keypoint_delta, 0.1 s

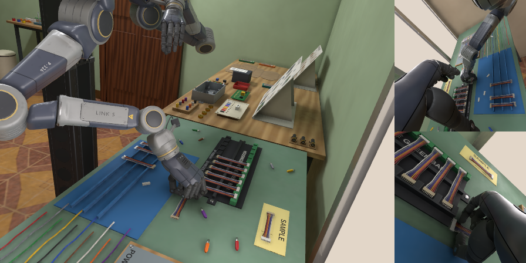R 32 494 599, 1 100 0, 94 -1 -35, 8, tips 12 30 107, 18 61 108, 6 45 62, -10 43 56, -22 42 51. L -82 171 934, 1 97 -26, -6 26 96, 96, tips 15 12 123, 21 -106 124, 4 -106 125, -13 -107 122, -28 -104 102. Base. Camera 490, 5 44 90, 99 -12 0

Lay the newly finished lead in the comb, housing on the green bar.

R499500497496499502504499498t500499500i500501500m500500500r500499501l501499500 L500500500 B500500500
